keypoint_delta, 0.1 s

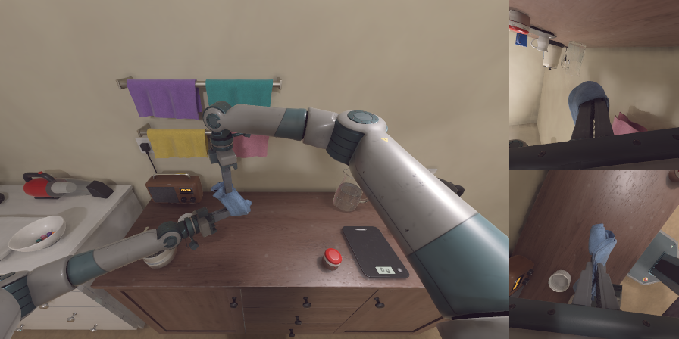R -96 408 463, 0 100 -1, 39 -1 -92, 8. L -63 515 469, 84 7 53, -52 36 77, 3. Base. Head 0 35. Camera 802, 0 58 82, 100 0 0

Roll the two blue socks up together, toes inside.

R497508509499499498496499506 L500501499498498505503500497 B500500500 E499500
